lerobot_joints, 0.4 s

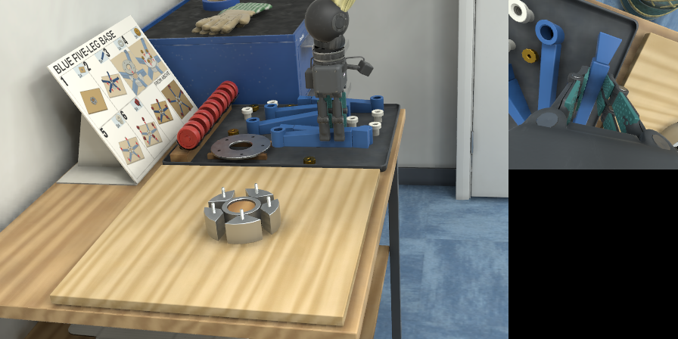R joints 141 38 5 121 -67 -36 48, 595 -374 75, 0 0 -100, 12 99 0, 25. Torso joints 622. Base. Camera 481 1057 657, 18 -89 -42, -98 -15 -10
{"j1.pos": 141.3, "j2.pos": 38.1, "j3.pos": 5.4, "j4.pos": 121.4, "j5.pos": -67.2, "j6.pos": -35.7, "j7.pos": 48.0, "grip.pos": 22, "t1.pos": 621.6, "forward.pos": 0.0, "left.pos": 0.0, "turn_left.pos": 0.0}

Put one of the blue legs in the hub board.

{"j1.pos": 140.0, "j2.pos": 27.6, "j3.pos": 12.2, "j4.pos": 114.8, "j5.pos": -51.7, "j6.pos": -38.8, "j7.pos": 73.7, "grip.pos": 0, "t1.pos": 620.5, "forward.pos": -0.1, "left.pos": 0.0, "turn_left.pos": 0.0}
